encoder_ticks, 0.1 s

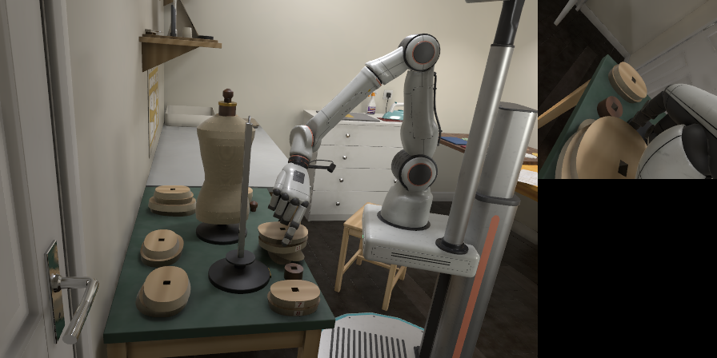R joints -10 3 136 47 54 -159, 427 211 88, 27 8 -96, -23 97 2, 87, tips 20 -8 176, 22 137 178, 9 63 89, -14 61 80, -31 59 73. Torso joints 445. Base. Camera 289 1287 608, 17 -93 -32, -98 -21 8
1930,2080,3599,2579,2657,242,87,20,-8,176,22,137,178,9,63,89,-14,61,80,-31,59,73,445,0,0,2048

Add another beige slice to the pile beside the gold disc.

1920,2053,3573,2533,2666,330,96,22,-14,176,22,145,178,9,62,101,-14,58,87,-30,56,79,445,0,0,2048
